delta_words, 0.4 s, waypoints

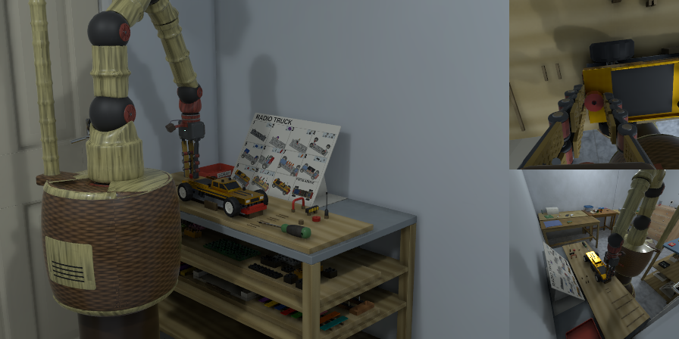R -222 589 2309, 0 100 -1, 61 -1 -79, 24. Camera 697, 0 25 97, 100 1 0

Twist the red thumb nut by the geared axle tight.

R right 0 cw 54 tipright 1 close 3
